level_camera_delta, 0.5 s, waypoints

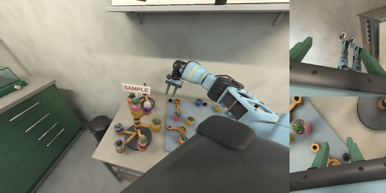R 187 454 566, -24 93 -27, -77 -1 64, 41. L -472 171 -77, 0 100 0, 68 0 73, 110. Base. Head -32 40. Camera 591, 0 64 77, 100 0 0

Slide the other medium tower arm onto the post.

R586531483512432495500 L500500500 B500500500
